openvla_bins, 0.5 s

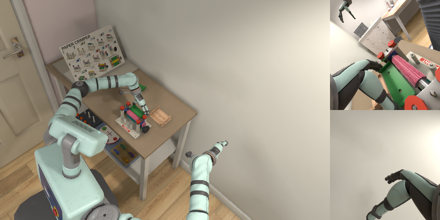R 241 191 1225, 26 30 92, 66 -75 6, 81, tips 13 -10 103, 18 89 104, 3 90 105. L -151 0 1615, -10 63 77, -72 -58 38, 81, tips 13 19 99, 18 -93 102, 4 -92 105. Base. Camera 1363, 9 -62 -78

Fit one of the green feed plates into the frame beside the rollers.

128 128 128 128 128 128 255 128 128 128 128 128 128 128 128 128 129 133 134 125 128 129 255 128 128 128 128 129 129 128 128 128 128 128 128
